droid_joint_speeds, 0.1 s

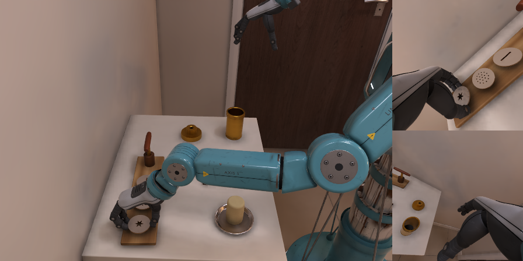R joints 76 27 -75 115 41 -97 79, 468 -67 290, 0 0 -100, 100 0 0, 96, tips 15 -12 123, 21 106 124, 4 106 125. L joints 28 28 -4 57 16 -48 19, 545 483 26, 0 0 -100, -90 -44 0, 46, tips 15 -16 124, 24 -77 125, 6 -77 125. Torso joints 408. Base. Camera 208 888 657, 35 -74 -58, -90 -44 1

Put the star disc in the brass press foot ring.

[0.00, 0.00, 0.00, 0.02, 0.00, -0.01, 0.01, 0.00, 0.000, 0.000, 0.000, 0.000, 0.000, 0.000, 0.000, 0.000, 0.000, -0.26, 0.14, 0.01, 0.74, 0.23, -0.40, -0.14, 0.67, 0.000, 0.000, 0.000, 0.000, 0.000, 0.000, 0.000, 0.000, 0.000, 0.000, 0.000, 0.000, 0.00]
